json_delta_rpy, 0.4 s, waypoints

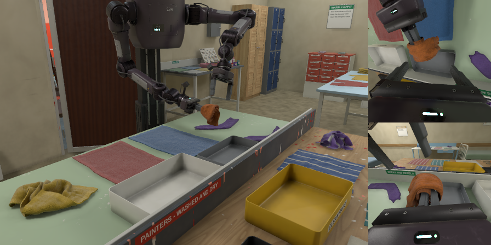R 492 53 193, 83 50 -24, 53 -85 7, 4. L 495 124 263, 24 -29 -93, -18 93 -33, 110. Base. Camera 1564 -671 562, -83 46 -31, 49 87 0

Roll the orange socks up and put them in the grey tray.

{"right": {"position": {"x": 0.0, "y": -0.1, "z": 0.0}, "rotation": {"roll": 0.1, "pitch": 0.0, "yaw": 0.0}, "grip": 0.05}, "left": {"position": {"x": 5.8, "y": -18.6, "z": -15.3}, "rotation": {"roll": 0.9, "pitch": 11.9, "yaw": 10.1}}}
